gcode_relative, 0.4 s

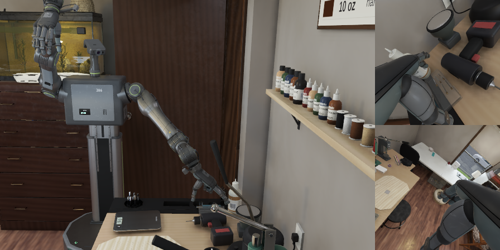R 711 4 810, 0 0 -100, 100 0 0, 114, tips 18 -13 147, 25 124 148, 5 125 149, -15 125 145, -33 123 122. L 664 673 80, -2 -8 -100, -22 -97 9, 114, tips 18 2 148, 32 -171 115, 5 -162 138, -12 -45 69, -25 -45 65. Camera 2211 570 902, -96 1 -27, 0 100 1

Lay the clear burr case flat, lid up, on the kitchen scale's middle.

T2 G91 G1 X0.6 Y3.8 Z-7.6
